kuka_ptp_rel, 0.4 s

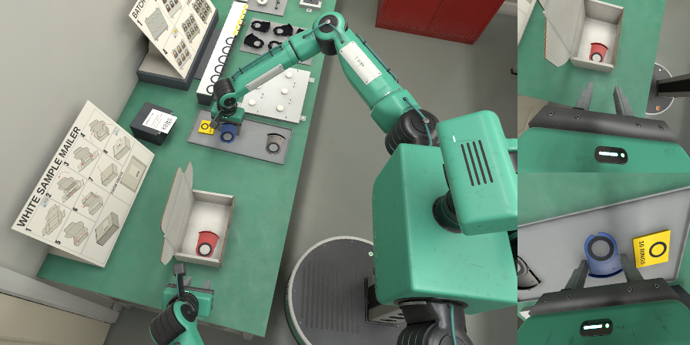R joints 95 60 -119 88 94 -64 -54, 597 -454 16, 0 1 -100, 99 -16 0, 62. L joints 99 48 -106 103 119 -55 -48, 581 140 179, -2 -56 -83, -100 3 1, 39. Torso joints 617. Base. Camera 426 306 1143, 3 -47 -88, -99 -11 2

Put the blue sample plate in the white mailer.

R: PTP_REL {A1 1.80, A2 1.04, A3 0.84, A4 1.24, A5 0.17, A6 -2.40, A7 0.08}
R: GRIP(58.1)
L: PTP_REL {A1 0.02, A2 0.04, A3 -0.01, A4 0.07, A5 -0.02, A6 0.02, A7 0.03}
